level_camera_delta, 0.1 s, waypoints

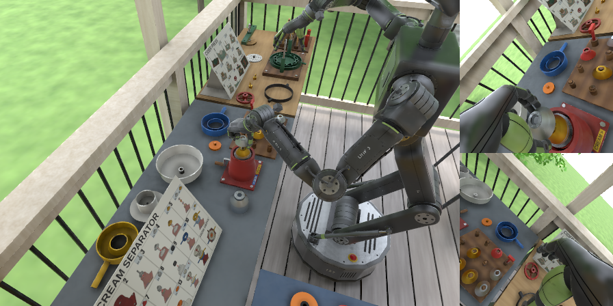R 253 573 1178, 1 100 -1, -99 1 14, 96, tips 15 -12 123, 21 106 124, 4 106 125, -13 107 122, -28 104 102. L 41 769 807, 0 100 1, 65 1 -76, 55, tips 15 -11 125, 24 -82 126, 6 -80 126, -10 -41 65, -21 -39 58. Base. Camera 964, -1 72 69, 100 1 0

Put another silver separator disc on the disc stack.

R500500500500501500500 L501512500500501500497t500498500i500501500m500501500r500501501l500500501
